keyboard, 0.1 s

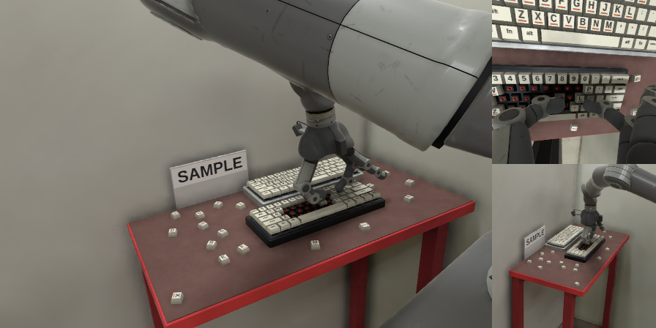R 161 401 762, 13 99 6, 89 -14 43, 29, tips 0 -27 158, 30 122 159, 0 25 160, -30 122 159. Camera 443, -3 38 92, 100 8 0

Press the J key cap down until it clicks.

> f6 s1 i1
